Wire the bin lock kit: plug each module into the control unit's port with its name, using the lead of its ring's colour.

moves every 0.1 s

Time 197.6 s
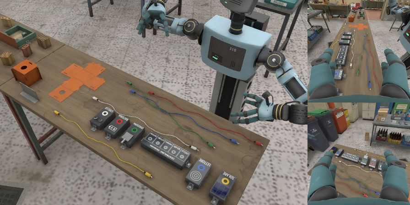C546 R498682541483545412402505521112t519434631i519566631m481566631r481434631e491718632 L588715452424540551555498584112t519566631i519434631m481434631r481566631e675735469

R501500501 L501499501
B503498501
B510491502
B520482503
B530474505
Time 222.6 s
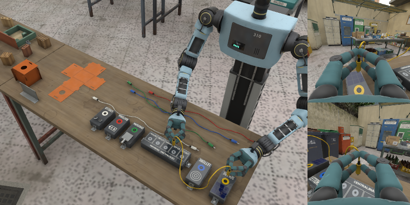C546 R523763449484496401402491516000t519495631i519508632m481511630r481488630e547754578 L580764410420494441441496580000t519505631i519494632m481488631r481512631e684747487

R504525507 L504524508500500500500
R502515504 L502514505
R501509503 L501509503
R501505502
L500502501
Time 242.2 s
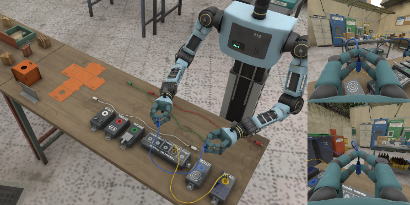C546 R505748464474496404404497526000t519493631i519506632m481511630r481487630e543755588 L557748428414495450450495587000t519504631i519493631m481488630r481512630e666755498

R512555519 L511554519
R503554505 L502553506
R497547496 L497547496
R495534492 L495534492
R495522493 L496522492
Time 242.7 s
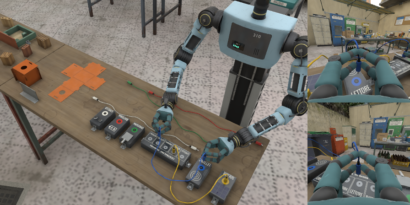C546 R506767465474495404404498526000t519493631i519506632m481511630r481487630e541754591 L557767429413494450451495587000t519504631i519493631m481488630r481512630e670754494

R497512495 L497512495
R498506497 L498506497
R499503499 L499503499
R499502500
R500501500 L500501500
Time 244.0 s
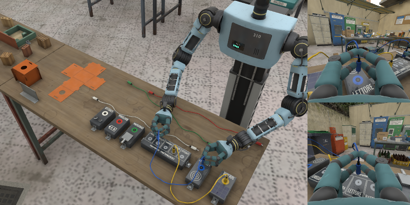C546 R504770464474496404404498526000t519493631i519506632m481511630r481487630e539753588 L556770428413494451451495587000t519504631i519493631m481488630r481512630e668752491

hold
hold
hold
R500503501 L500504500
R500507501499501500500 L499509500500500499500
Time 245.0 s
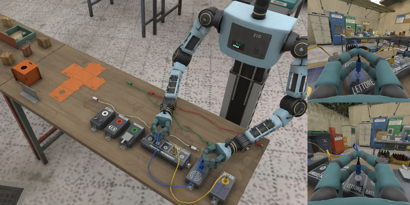C546 R504775464473495404404498527000t519494631i519506632m481511630r481487630e539753587 L555776428413495451451495587000t519504631i519493631m481488630r481512630e666752490

R501508501 L500508501
L501506501501500499500
R501503501
Rt500516492
L500500501500500500500
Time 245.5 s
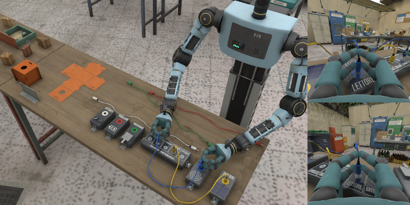C546 R504777464473495404404498527000t519494631i519506632m481511630r481487630e539752586 L555777428413496451451495587000t519504631i519493631m481488630r481512630e666752490

hold
hold
R500502500 L500501500
R500504500t500522486i500466476m500470481r500530482 L500503500t500479487i500533478m500529483r500470482
R500506500t500526483i500461470m500465476r500535477 L500506500t500475484i500538472m500534478r500465477
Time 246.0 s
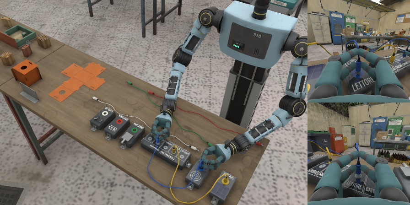C546 R504777464473495404404498527000t519494631i519506632m481510630r481488630e539752585 L555778428413495451451495587000t519504630i519493631m481488630r481511630e665751490

R500508500t500526483i500461469m500465475r500536476 L500508500t500475483i500538471m500535477r500465476
R500509500i500461469m500465475 L499508500
R500509499 L499508500r500465476
R500510500 L499508500
R500511499 L499509500
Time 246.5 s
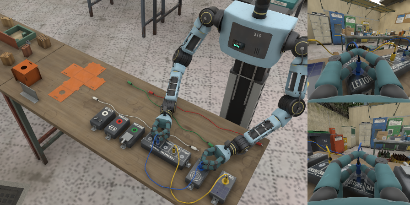C546 R505778464473494404404498527000t519495631i519505632m481510630r481488630e539752584 L555780428413495451451495587000t519503630i519493631m481489630r481511630e663751489

R499512500 L499510500
R499513499 L499510499
R499514500 L499510499m500535476
hold
R499506499 L499506499
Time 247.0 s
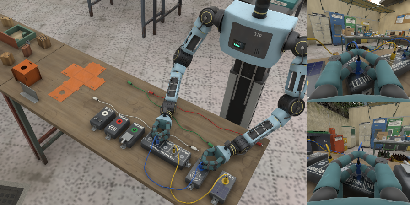C546 R505780464473493404404498527000t519495631i519505632m481510630r481488630e538752582 L555780428413494451451495587000t519503630i519493631m481488630r481511630e662751489

R499502499 L499501499
R499499499 L499498500
R499497500 L500496500
hold
R500497501
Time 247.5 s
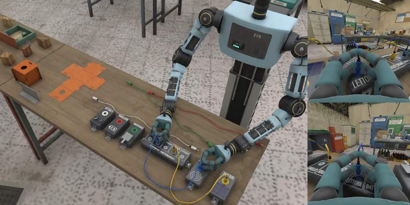C546 R504779463473495404404498527000t519495631i519505632m481510630r481488630e539752584 L555780428413496451451495587000t519503630i519493631m481489630r481511630e664751490

hold
hold
hold
R500498501t500523485i500465473m500468478r500532479 L500498501t500480487i500534475m500532480r500469480
R501499501t500509494i500482488m500483491r500518491 L501499501t500494495i500517489m500517491r500483491
R501499502t500492499i500506498m500502499r500499499 Lt500511500i500495498m500499499r500502499
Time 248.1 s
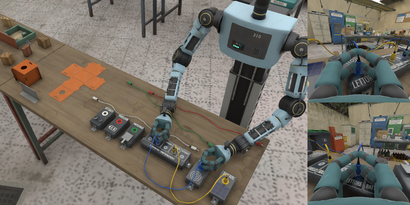C546 R504779464473495404404498527000t519494630i519505631m481510630r481487630e539752585 L555780428413496451451495587000t519504630i519494631m481488630r481511630e665751490

R501499503t500486501i500515500m500510501r500492501 L502499502t500517501i500487500m500492501r500509501
R501499504t500484501i500517500m500511501r500492501 L503499502i500486501m500491501r500510501
R502500506t500490501i500513501m500510501r500492501 L505499504m500491502r500510502
R504498512t500497500i500505500m500504500r500497500 L511498507m500496501r500504501
R507495521m500501500 L519495511m500499500
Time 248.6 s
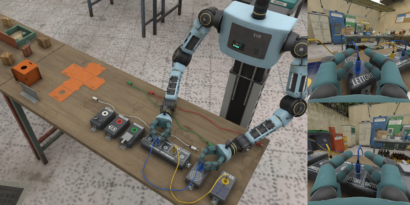C546 R505779466473495404404498527025t519479631i519520631m481521631r481479631e539753587 L557779429413496451451495587024t519520631i519480631m481479631r481521631e666752491

R510488530m500499500r500501500 L528488516m500501500r500499500
R511480536501500500500 L532480519500501500500
R510471532505500501500 L530472518499502497500
R508467526510500502500t500497500i500503500m500503500r500497500 L524467515499503493500t500503500i500497500m500497500r500502500
R505469522515499503500 L520470512499505489500m500497500
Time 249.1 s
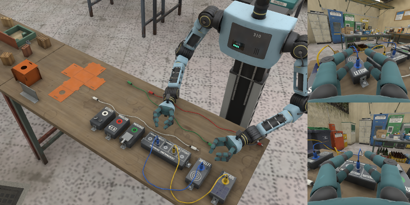C546 R509770478473502404404495527027t519478631i519521631m481521631r481479631e544754602 L569770436412500452452498588026t519521631i519479631m481479631r481521631e681754497

R502475522519498504500 L519476511499506486500
R500481525522498505500i500501500m500501500r500499500 L520483511498507484500
R499486525523497506500 L520488512498507483500e526489496
R498490526523496506500 L520492513498508482500e525485490
R498493526523495506500 L519495513498508482500e524483487
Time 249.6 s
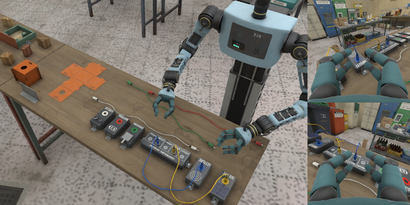C546 R508763488476530408404481519030t519477631i519523631m481523631r481477631e550755609 L577764441410521461462510592030t519523631i519477631m481477631r481523631e692751499

R497495526523494507500 L519497512498508482500e523482486
R497497526522493507500 L519498512499508482500e521481484
R497498526522492507500 L520498513499508482500e520480483
R498499526522491506500e464474514 L520499513499508482500e518479483
R498499527522490506500e464472513 L520500513498508482500e516478483
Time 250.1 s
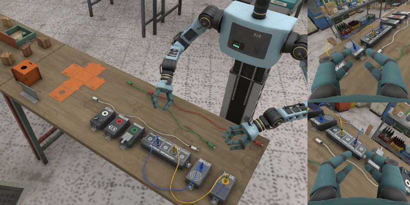C546 R507763499481556419405468500030t519477631i519523631m481523631r481477631e539747616 L585764446415543470477520595030t519523631i519477631m481477631r481523631e701743493

R497499528521489506500 L520501513498508482500e514478482
R497501528521489506500 L520502514499508481500e512478483
R497501529520488507500 L520502514499508481500e509479483
R497502529520488507500 L520503514499508480500
R497503531520487507500 L521504514498508480500
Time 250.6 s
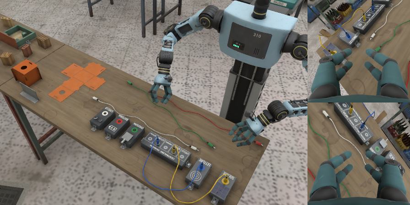C546 R506764511486576436411462475030t519477631i519523631m481523631r481477631e527735621 L593766452427564478494526596030t519523631i519477631m481477631r481523631e707734487

R497503532520487506500 L522504515498509479500
R497504533520486506500 L523505515499509479500
R497504534519486506500 L523505516499509478500
R497505535518486506500 L524507516499509478500
R497506535517487506500 L524507516498509477500
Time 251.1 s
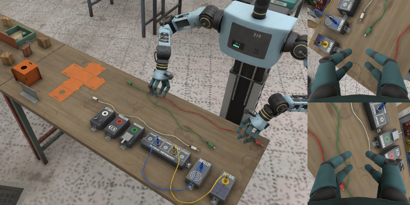C546 R505766526489589456422465448030t519477631i519523631m481523631r481477631e520724625 L603769458447583484515527595030t519523631i519477631m481477631r481523631e707729481

R497507536516487506500 L524508517498510477500
R497507536514488506500 L524508517498510477500
R497508536513489506500 L524509517499510477500
R497509537512490506500 L524510516499509477500
R497511537510491506500 L524511517499509478500
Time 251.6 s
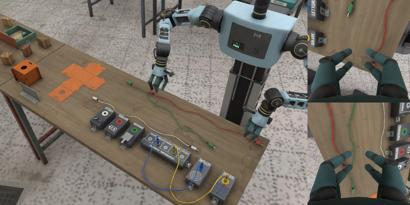C546 R503770541487595472435471430030t519477631i519523631m481523631r481477631e521716631 L614773465475596487536521591030t519523631i519477631m481477631r481523631e704728478

R496514539508493505500 L526513517499508480500
R496517540506495504500 L527515518499507483500
R496522539504497503500 L527517517499505488500
R496525535 L525518515
R497525525 L518516510500501497500
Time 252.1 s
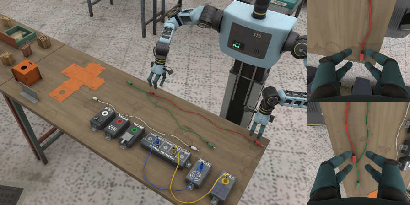C546 R501778556484596478441473424030t519477631i519523631m481523631r481477631e532720640 L625780471492599487546515587030t519523631i519477631m481477631r481523631e705728478

R498521515 L511513506
R500515506 L505509503
R500509503
R501504501
L501501501
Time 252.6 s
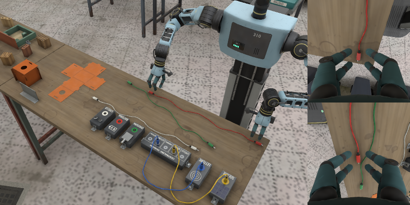C546 R501783559484596478441473424030t519477631i519523631m481523631r481477631e536721642 L626783472493599487546515587030t519523631i519477631m481477631r481523631e707727480

hold
hold
hold
R499506497504499497500 L501506499502502499500
R498511494508497494500 L500512498505504498500
R496516492511496491500 L499517497507505498500
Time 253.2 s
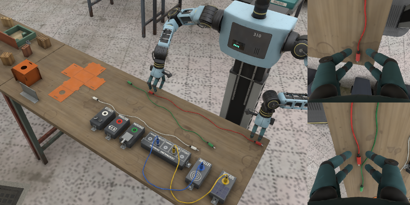C546 R501786558488598483441479422030t519477631i519523631m481523631r481477631e532720640 L627785472494599490549511587030t519523631i519477631m481477631r481523631e706728480

R495517492512496490500 L498518496508506498500
R496517495512496490500 L498518497508506498500
R496516497511496490500t500504500i500495500m500495500r500505500 L500518497508506497500t500496500i500505500m500505500r500494500
R498515499508497493500 L501517499
R500514499t500504500r500505500 L501516500t500496500i500505500m500505500
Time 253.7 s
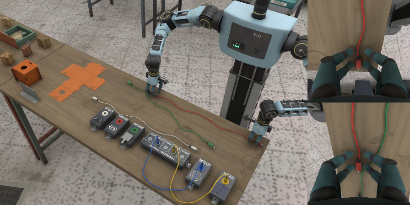C546 R499793556502600498444499417023t519480631i519519631m481519631r481481631e520718628 L626793471498600501555500583023t519520631i519481631m481480631r481518631e703731479

R501512500t500504500i500495500m500495500r500505500 L501513501t500496500i500505500m500506500r500494500
R501508500t500504500i500495500m500495500r500505500 L501509501t500496500i500505500m500505500r500494500
R501505501t500504500i500495500r500505500 L501505501t500496500i500505500m500505500r500494500
R501504501t500504500i500495500m500495500r500505500 L501505500t500496500i500505500m500505500r500494500
Rt500504500i500495500r500505500 Lt500496500i500505500m500505500r500495500
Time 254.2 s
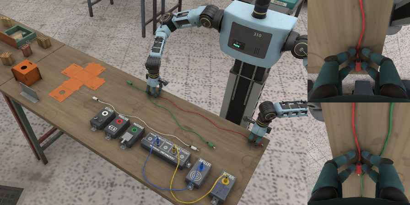C546 R499795556502600499445500417011t519486631i519513631m481514631r481486631e520721627 L626795471498600501555500583011t519514631i519487631m481485631r481513631e702732480

R500504499t500504500i500495500m500496500 Lt500496500i500505500m500501500r500494500
Rt500504500i500495500m500501500r500500501 Lt500496500i500505500r500499499
Rt500504500i500495500m500501500r500499500 Lt500496500i500505500
Rt500504500i500495500 Lt500496501i500505500
Rt500504500i500495500 L500505499t500496500i500505500r500499500
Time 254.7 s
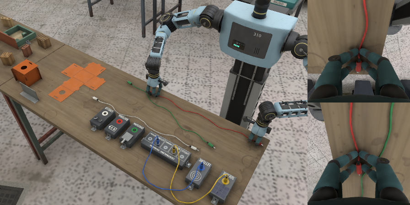C546 R499795556502600499444500417000t519491631i519507631m481514631r481485631e520721627 L626795471498600501555500583000t519509631i519493632m481486631r481514631e702732480

Rt500505500i500495500 Lt500495500i500506500r500501500
Rt500505500i500494500 Lt500494499i500506499
Rt500506499i500494499 Lt500493499i500507499
Rt500505498i500493497m500495499r500504499 Lt500495498i500507497m500505499r500495499
Rt500511495i500484492m500486495r500514495 Lt500489495i500516492m500514495r500486495
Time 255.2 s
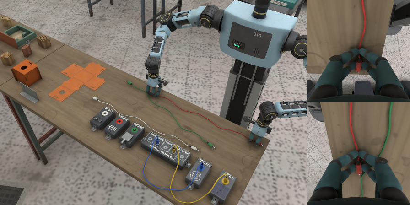C546 R499795556502600498445500417000t519492632i519507632m481513631r481486631e520721627 L626795471497600501555501583000t519508632i519493632m481487631r481514631e703732480

Rt500516491i500477486m500479490r500521490 Lt500484491i500524486m500522490r500478490
Rt499517491i500475485m500478489r500522489 Lt500483491i500526485m500523489r500477489
hold
Rm500480490 Lm500521489
hold
R501500500 L501500500
R501492500e496492501 L501492500
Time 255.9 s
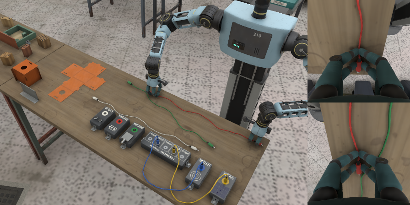C546 R499795556502600498444500417000t519492631i519506632m481511630r481487630e520721627 L626795471497600501555501583000t519506631i519494632m481489631r481513630e702732480

R500481498 L499481498
R498468496500500501500 L497469495499500501500
R496461493499499502500 L495461492497500503500
R493457489497499504500 L493457488493500505500
R489455483494499506500 L489456483490500507500
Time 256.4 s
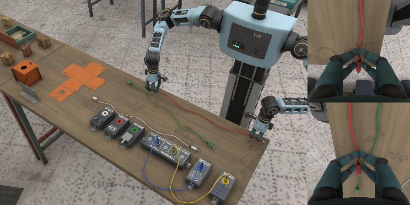C546 R497784553500600497445498417000t519492631i519506632m481511630r481487630e517714627 L624784468495600498555504583000t519506631i519494632m481489631r481513630e703729478

R486454478491500507500 L484455477488500508500
R483456475487501507500 L482457473487500509500
R482460474484501507500 L480460470486500509500
R483466475484501508500 L481466471487500509500
R484472478486500509500 L483472474489500507500
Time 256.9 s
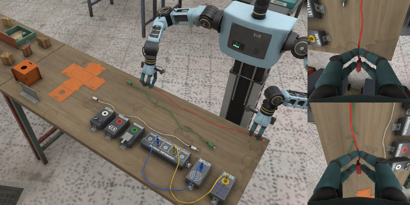C546 R490766543490598480445478419000t519492631i519506632m481511630r481487630e516712627 L616766457483597480554526580000t519506631i519495632m481489631r481513630e701726474

R487478481489500508500 L486478478492500505500
R490483484493500506500 L488483482
R493489488 L492489488497500502500
L496494494
R499497498
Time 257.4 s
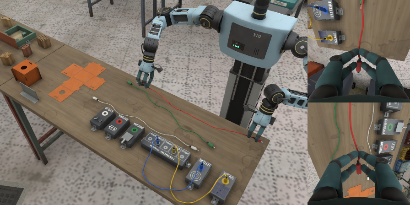C546 R485760536483594471448466422000t519492631i519506632m481511630r481487630e515711626 L611759449479594473552534578000t519506631i519495632m481489631r481513630e697726472

R501498501499500500500 L501499500
hold
hold
hold
hold
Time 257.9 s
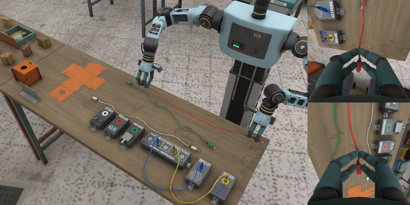C546 R485759536483594470448466422000t519492631i519506632m481511630r481487630e515711626 L611759449478594473552534578000t519506631i519495632m481489631r481513630e697726472

hold
hold
L501501501
hold
hold
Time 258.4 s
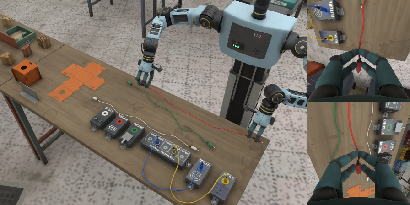C546 R485759536483594470448466422000t519492631i519506632m481511630r481487630e515711626 L611760449478594473552534578000t519506631i519495632m481489631r481513630e697726472

hold
hold
B500498500
B500491500
B500482500
L499499502 B499471500
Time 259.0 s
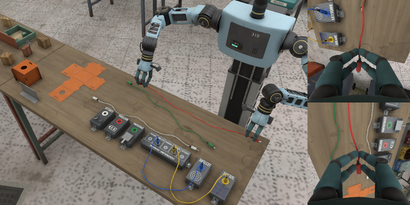C546 R482759538482594470448466422000t519492631i519506632m481511630r481487630e512711628 L608760451478594473552534578000t519506631i519495632m481489631r481513630e694726474

B499462500
B499454499
B500448499
R500500501 B499442499
B499438500
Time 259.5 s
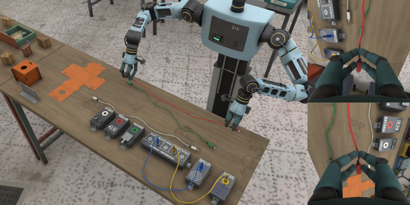C546 R460759554483594470447466422000t519492631i519506632m481511630r481487630e493711642 L586760467478594473552534578000t519506631i519495632m481489631r481513630e674726488

B499435500
B499434500
B499434499
B499437499
B499441499
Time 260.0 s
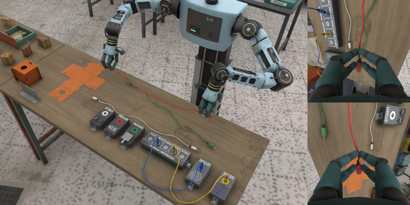C546 R432760574483594470447466422000t519492631i519506632m481511630r481487630e465711662 L558760487478594473552534578000t519506631i519495632m481489631r481513630e647726507

B499446500
B499452500
B499460500
B499469500
B500478500
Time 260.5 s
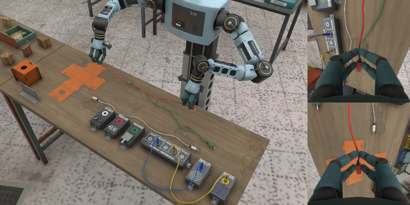C546 R415760587483594470447466422000t519493631i519506632m481511630r481487630e447711676 L540760500478594473553534578000t519506631i519495632m481489631r481513630e628726521

B500488500
hold
hold
hold
hold
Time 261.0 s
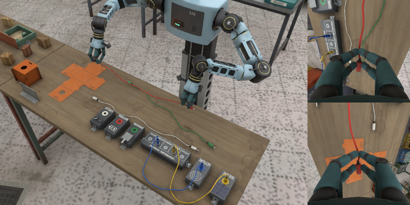C546 R415759587483594470447466422000t519493631i519506632m481511630r481487630e444711677 L540760500478594473552534578000t519506631i519495632m481489631r481513630e626726523

hold
hold
hold
hold
R503490496 L501491497
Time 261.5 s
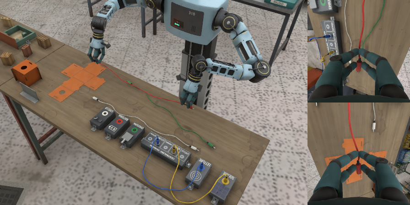C546 R414759587483594470447466422000t519493631i519506632m481511630r481487630e444711678 L539760500478594473552534578000t519506631i519495632m481489631r481513630e626726522

R505482490 L500482493
R506474480499500499500 L497474486500500502500
R508470471497500498500 L495470479500499504500
R510467462492501495500 L494467473501497508500
R512465456487502493500 L494466469502496512500
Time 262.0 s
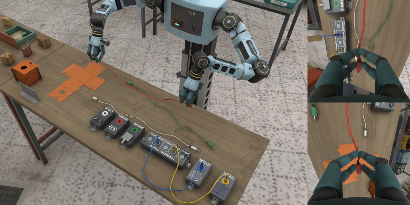C546 R417749577486593466445464424000t519493631i519506632m481511630r481487630e440711671 L537749493474593474549536579000t519506631i519495632m481489631r481513630e623724520

R513466455483503490500 L495468469502494516500
R512469457481504488500 L496470469502493519500
R511472459480505487500 L496472471502492520500
R510473460480506487500 L496473471502492521500
R510474459480507487500 L494474470502492521500
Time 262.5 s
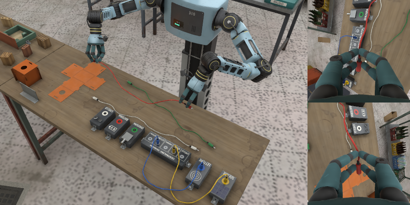C546 R421736558498582443434456439000t519493631i519506632m481511630r481487630e439720659 L534736480453584473530544585000t519506631i519494632m481489631r481513630e625722520

R510475458480508487500 L493476470502491521500
R510478456480508487500 L491477470503491520500
R510479455481509487500 L489479471503491520500
R510481454481509487500 L485481472503491520500
R510483452481510487500 L482483472502490520500
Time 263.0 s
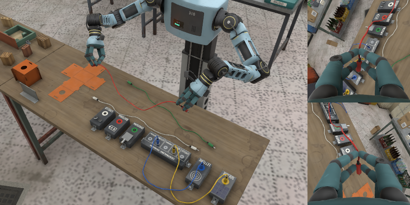C546 R425727538504564423419457460000t519492631i519506632m481511630r481487630e441727647 L529727467434569470506545589000t519506631i519494632m481489631r481513630e623724520

R510486451482510486500 L478485473502490521500
R510489449482511486500 L474487474502489521500
R510492447482511486500 L469491476503489521500
R510495446482511486500 L465495478503489521500
R509500446483511487500 L460499481503489521500
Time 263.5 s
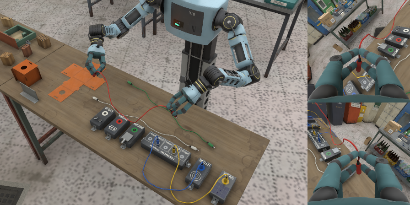C546 R429723516502542409407468483000t519492631i519506632m481511630r481487630e447734632 L517723456422549462480538590000t519506631i519494632m481489631r481513630e614730520

R509503446483511487500 L456503483503488522500
R508508446484511487500 L452506485503488522500
R509511447484510487500 L450510487503488522500
R510515449485510488500 L449513491503488521500
R513518452485509489500 L449517497504488521500
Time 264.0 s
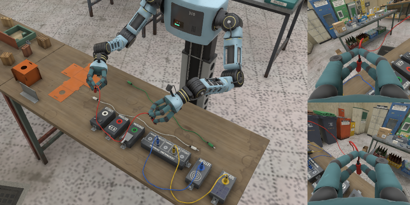C546 R432726492495522403401485502000t519492631i519506632m481511630r481487630e458740616 L497726448418527450455523586000t519506631i519495632m481489631r481513630e597738524

R519523461485508489500 L454522507504488522500
R526528473486508490500 L462526517504488522500
R531531494486507490500 L480529530503488522500
R533531515487506491500 L499529539503489521500
R533530534488505493500 L518530546503490520500
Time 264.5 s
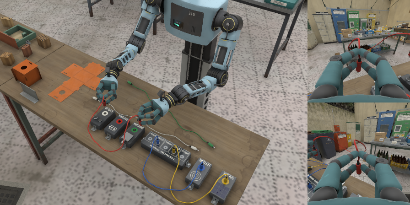C546 R443737486487504401401501513000t519492631i519506632m481511630r481487630e473747611 L486737457422505438438501578000t519506631i519495632m481489631r481513630e583750541

R533530544490503494500 L528530548502491517500
R533534546493502496500 L532535547501493512500
R530541542495501498500 L530541543501495508500
R522550529 L521549531
R512556516 L511555517
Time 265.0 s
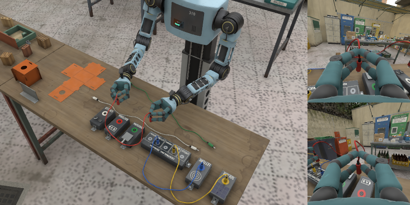C546 R455753502484495401401506515000t519492631i519506632m481511630r481487630e481757630 L498753474427495432432490573000t519506631i519495632m481489631r481513630e590760565

R502556504 L502554504
R495549496 L496548495
R492536493 L495534492
R493522494 L495522493
R496512496 L497512495
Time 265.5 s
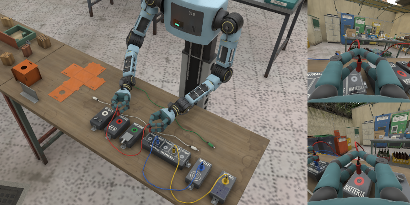C546 R453770500484495401401506515000t519492631i519506632m481511630r481487630e469752629 L496769471427495432432490573000t519506631i519495632m481489631r481513630e593759560

R498506498 L498507497
R499503498 L499503498
R499502499
hold
hold
